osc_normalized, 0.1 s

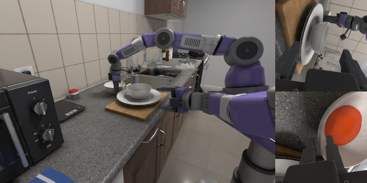R 502 -616 977, 0 -31 -95, 0 -95 31, 20. L 347 -241 1045, 41 -88 -24, 10 -22 97, 75. Camera 609 294 1310, -25 -89 -37, -96 28 -1

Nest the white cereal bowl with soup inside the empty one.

[0.002, -0.002, -0.002, 0.000, 0.000, 0.000, 1.00, 0.000, 0.000, 0.000, 0.000, 0.000, 0.000, -0.59]
